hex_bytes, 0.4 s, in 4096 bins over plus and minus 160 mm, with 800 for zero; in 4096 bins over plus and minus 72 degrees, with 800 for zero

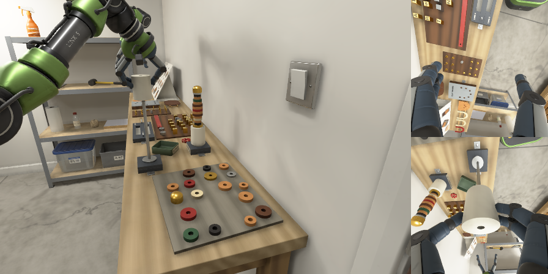R -193 101 708, -12 91 39, -95 1 -32, 47, tips 0 -32 135, 12 33 136, -12 32 136. L -387 86 1259, 0 100 0, -92 0 -40, 126, tips 0 75 145, 12 -74 147, -12 -74 147. Base. Camera 383, 0 36 93, 100 0 0

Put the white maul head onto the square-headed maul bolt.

8E9803A11800800800BCE800800800800800800800800800800800800800800800000800800800800800800800800800800800800
